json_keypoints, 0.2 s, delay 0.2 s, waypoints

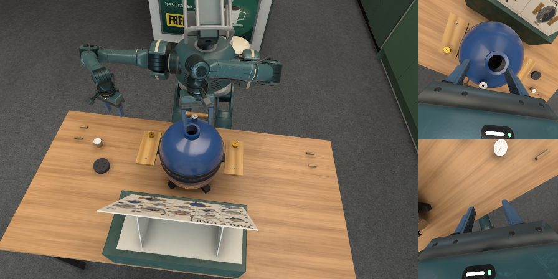R 310 -378 938, 1 1 -100, -37 -93 -1, 60. L 471 11 1134, 26 5 -96, 24 -97 1, 78. Base. Camera 1043 63 1879, -56 0 -83, -9 99 5
{"right": {"points": [309.5, -378.8, 1057.9, 325.3, -340.7, 938.4, 295.5, -414.7, 937.5]}, "left": {"points": [439.6, 5.3, 1249.5, 482.1, -36.3, 1134.2, 459.0, 59.2, 1133.2]}, "base": [0.0, 0.0, 0.000]}

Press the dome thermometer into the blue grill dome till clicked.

{"right": {"points": [362.7, -447.7, 995.8, 382.9, -412.7, 876.0, 345.5, -483.2, 875.7]}, "left": {"points": [381.8, 75.4, 1235.3, 425.4, 34.4, 1120.2, 402.2, 129.9, 1119.4]}, "base": [-0.1, 0.0, 0.000]}
